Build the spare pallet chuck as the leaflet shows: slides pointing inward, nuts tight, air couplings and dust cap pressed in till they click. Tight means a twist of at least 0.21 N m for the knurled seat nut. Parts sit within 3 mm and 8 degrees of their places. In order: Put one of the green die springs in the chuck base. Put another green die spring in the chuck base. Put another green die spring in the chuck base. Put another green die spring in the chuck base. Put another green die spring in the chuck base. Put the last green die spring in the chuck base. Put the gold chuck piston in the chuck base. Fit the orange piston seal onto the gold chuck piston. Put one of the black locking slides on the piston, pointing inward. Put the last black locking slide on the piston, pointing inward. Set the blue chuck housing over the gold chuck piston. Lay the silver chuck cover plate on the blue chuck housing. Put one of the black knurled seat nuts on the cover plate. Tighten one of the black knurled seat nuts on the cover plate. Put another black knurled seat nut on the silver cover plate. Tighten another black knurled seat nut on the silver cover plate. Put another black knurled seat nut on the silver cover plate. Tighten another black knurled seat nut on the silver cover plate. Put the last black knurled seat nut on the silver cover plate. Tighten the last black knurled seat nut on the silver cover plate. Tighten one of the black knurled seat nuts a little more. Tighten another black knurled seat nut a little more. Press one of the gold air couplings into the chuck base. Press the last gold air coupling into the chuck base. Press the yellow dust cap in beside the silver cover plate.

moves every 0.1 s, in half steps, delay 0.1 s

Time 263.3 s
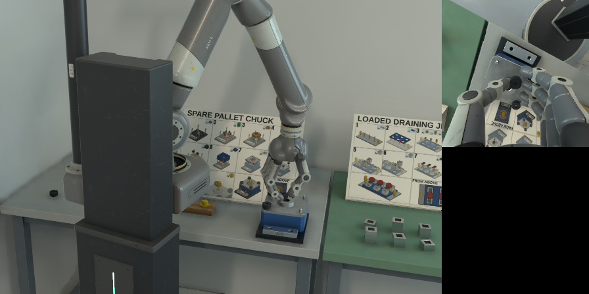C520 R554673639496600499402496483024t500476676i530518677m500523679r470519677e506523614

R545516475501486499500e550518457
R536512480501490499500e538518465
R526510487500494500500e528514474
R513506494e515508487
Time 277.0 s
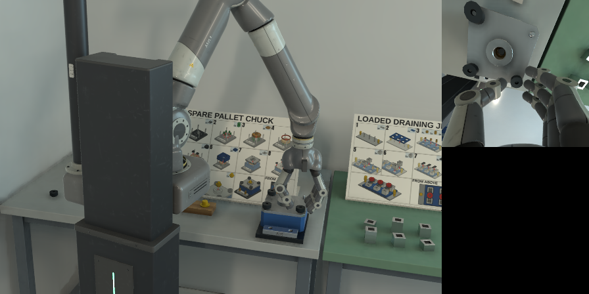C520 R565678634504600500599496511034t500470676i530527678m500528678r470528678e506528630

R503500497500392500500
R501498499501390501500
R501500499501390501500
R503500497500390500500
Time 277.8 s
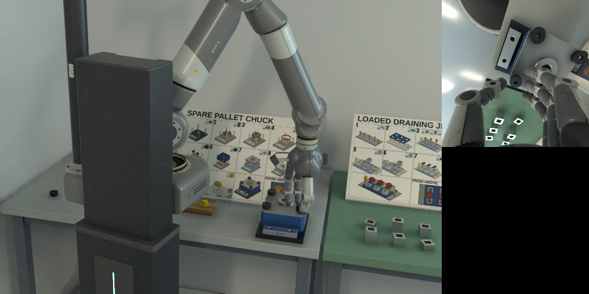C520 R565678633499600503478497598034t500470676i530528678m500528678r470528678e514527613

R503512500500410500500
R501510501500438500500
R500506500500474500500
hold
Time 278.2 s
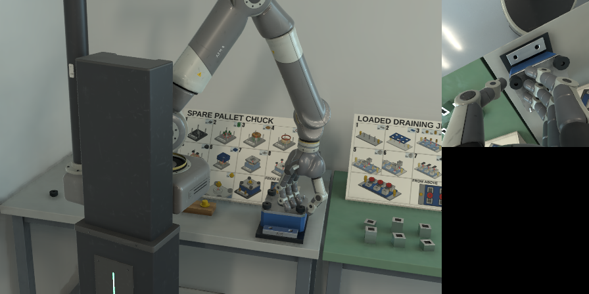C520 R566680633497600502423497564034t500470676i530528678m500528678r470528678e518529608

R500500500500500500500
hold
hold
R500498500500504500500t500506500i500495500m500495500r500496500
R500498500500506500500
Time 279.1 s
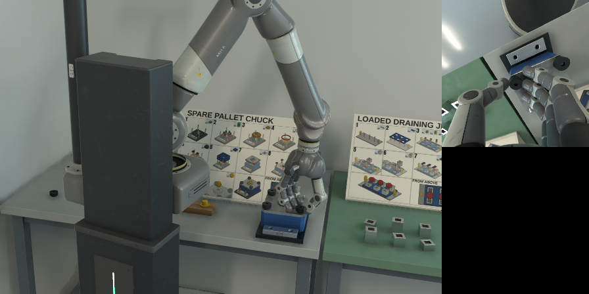C520 R566680633497600502426497567025t500476676i530522678m500524679r470523678e518529609

R497500500500588500500t500504499i500500499m500497499r500500499e484496530
R496500501500602500500t500509497i500498499m500494498r500498499
R496500501500608500500t500514494i500496498m500492497r500496498
R497500500500610500500t500515494m500492498r500495499
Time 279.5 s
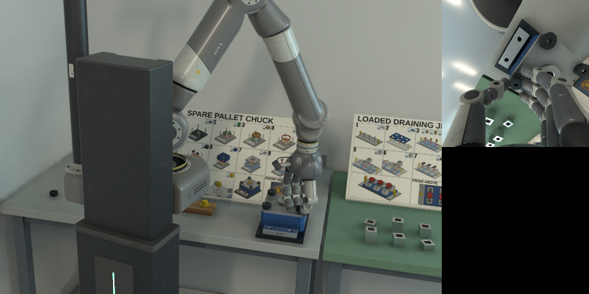C520 R565681633499600503480497598023t500477676i530519677m500524678r470521677e515528614

R496500501500610500500i500496499m500491498
R496500504500610500500
R497498506500610500500i500498500m500489497
R498498504500610500500r500499500
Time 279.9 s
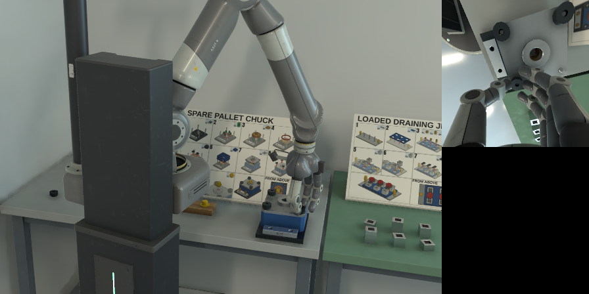C520 R565681633502600503560496580021t500481675i530515676m500525678r470516676e512528622

R498500504500610500500
R500500506499610501500t500512496m500488497
R500498506499610501500
R501500504499610499500t500511496e476516560
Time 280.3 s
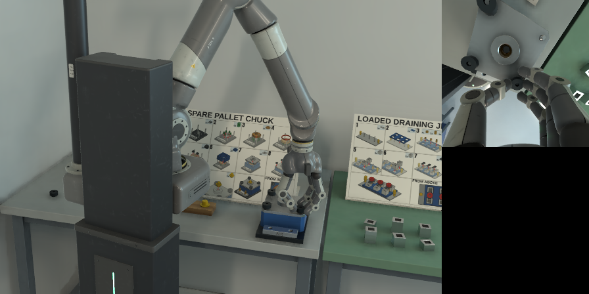C520 R564681634503600501600497508021t500481675i530514676m500525678r470515676e508529631

R501500504499608499500
R503500503500608500500t500509497i500501500m500490497r500501500
R503500500500610500500t500507497
R503500500500610500500t500506498i500502501m500491498r500502501
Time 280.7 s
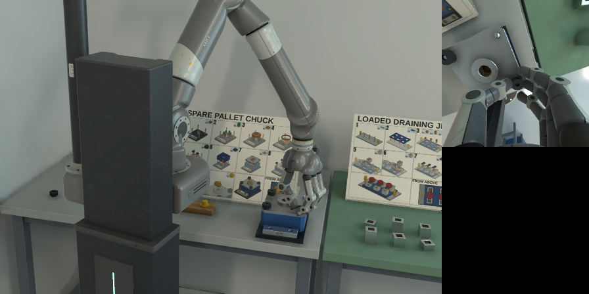C520 R565681634503600498572496431021t500481675i530514676m500525679r470515676e503533644

R503500500500610500500m500490498
R503500500500610500500
R501500499500610500500m500490497
R501500499500610500500t500506498i500501500m500492498r500501500
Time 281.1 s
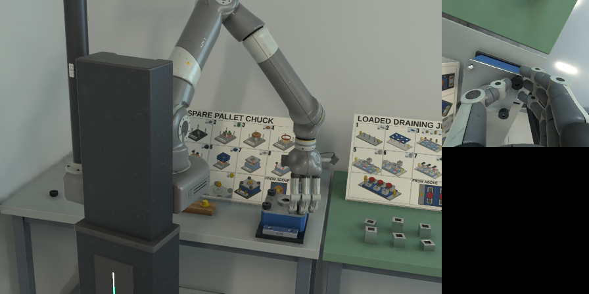C520 R565681635500600496496496400021t500480676i530515677m500525679r470517677e499541657

R500500497500610500500t500505498
R499500499500606500500m500493498
R499500499500594500500t500505498i500501500r500501500
R499500499500578500500t500506498m500492498
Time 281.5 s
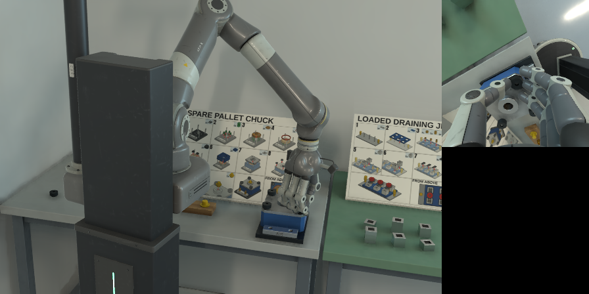C520 R566681634497600497423496436022t500479676i530516677m500524679r470518677e496551668

R499500499500546500500t500507498
Rt500508497i500499500r500499500
R499500501m500491497
Rt500509497
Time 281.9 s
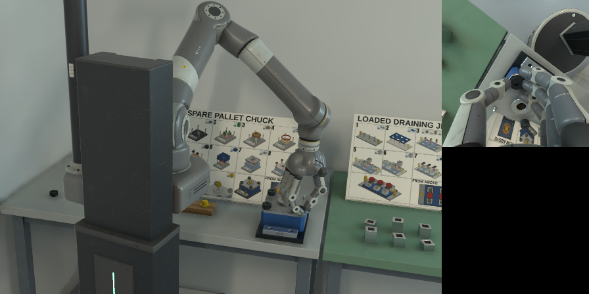C520 R566681634497600498405497469022t500479676i530517677m500524679r470518677e495557673

Rt500506498m500493498
R499500501500496500500t500502500m500498500
R499500501500494500500t500499500i500501500m500501500r500501500
R499498501500492500500t500497500i500503500m500502500r500503500
R497494500500486500500t500496500i500505500m500503500r500505500
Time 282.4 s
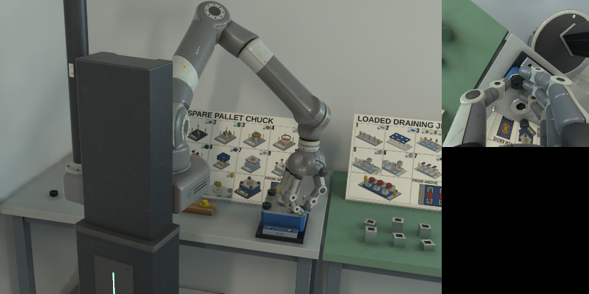C520 R566681634497600498406496467023t500479676i530516677m500525679r470517677e495556672

R497490500500462500500t500495500i500506500m500504500r500506500
R499488501500434500500t500493500i500508501r500507501
R500492500501410501500i500507501m500501499
R499498501501396501500m500499499r500504501
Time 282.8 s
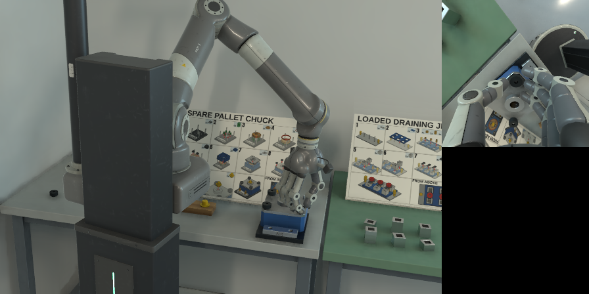C520 R566679634497600498419497441032t500474676i530522677m500529679r470523677e495551669

R499498501500392500500
R496498501500390500500i500502500
R497500500500390500500r500501500
R499500499500392500500
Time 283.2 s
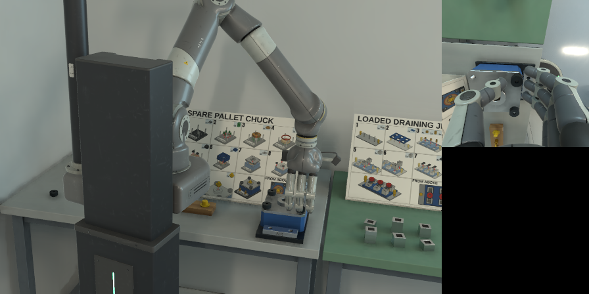C520 R565679635499600497488496401035t500470676i530526678m500528678r470527678e498541657

R497500500500392500500
R496498498500390500500
R497498497500390500500
R497500497500390500500
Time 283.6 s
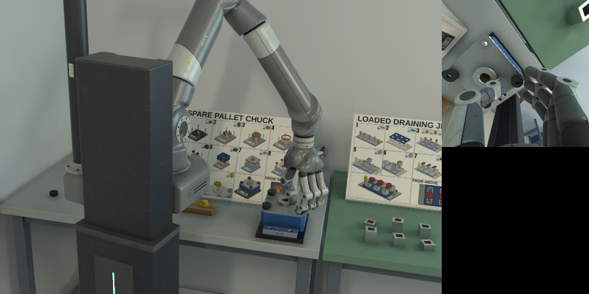C520 R565679634502600497558496418035t500470676i530527678m500528678r470527678e501533645

R499500499501392501500
R500500497501392501500
R502500496500390500500
R500500497500390500500
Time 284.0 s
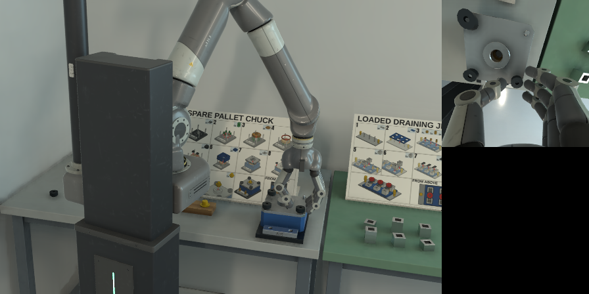C520 R564679634503600500600497500035t500470676i530528678m500528678r470527678e505529632

R500498497500390500500
R502498496500392500500
R503500497501392501500
R503500500501390501500
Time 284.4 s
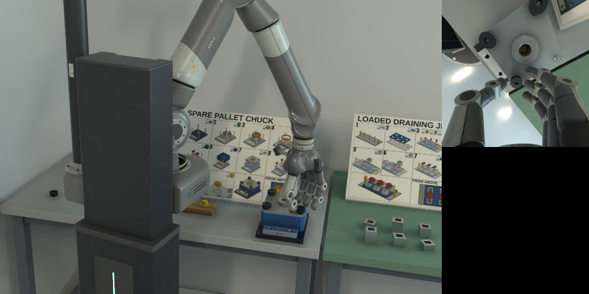C520 R565679633503600502567496574035t500470676i530528678m500528678r470527678e509527622

R503500500500390500500
R503500500500390500500e515504475
R503502500500390500500
R503506500500392500500
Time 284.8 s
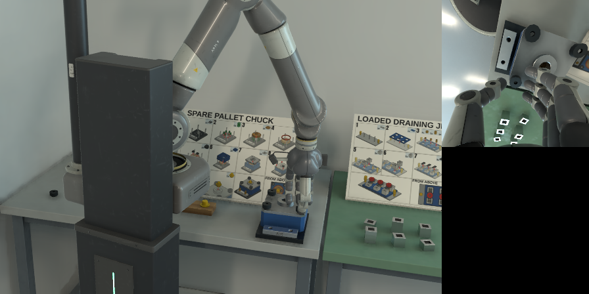C520 R565678633500600504489496599035t500470676i530528678m500528678r470527678e513527615

R503510500500404500500
R501512501500424500500
R501508501500456500500
R500502500500486500500
